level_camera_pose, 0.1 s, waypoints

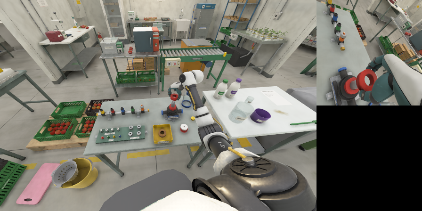R 115 510 577, 0 100 0, -74 0 68, 48, tips 15 14 124, 24 77 125, 6 77 125, -10 43 56, -22 42 51. Base. Head -22 46. Camera 685, 0 72 69, 100 0 0
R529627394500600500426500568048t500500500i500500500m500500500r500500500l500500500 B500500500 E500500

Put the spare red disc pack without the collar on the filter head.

R529631394500600500426500567034t501523496i499488498m500489497l501499501 E502500
